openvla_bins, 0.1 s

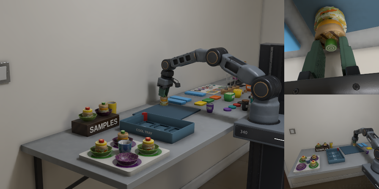R 129 -4 2329, -16 93 34, -61 17 -77, 25. Base. Camera 609, 1 -97 -23

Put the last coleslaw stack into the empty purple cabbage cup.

128 124 127 128 128 128 69 128 128 128
